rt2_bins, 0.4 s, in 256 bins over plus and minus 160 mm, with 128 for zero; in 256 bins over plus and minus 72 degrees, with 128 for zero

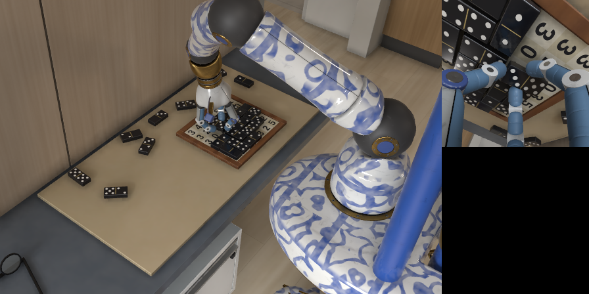R 487 -96 42, -11 -21 -97, 99 2 -11, 28, tips 0 -20 146, 19 11 146, -19 11 146. Base. Camera -147 835 995, 41 -61 -68, -80 -60 5

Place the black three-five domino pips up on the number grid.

0 127 128 129 128 128 128 193 128 123 128 131 129 128 124 130 128 128 128 128
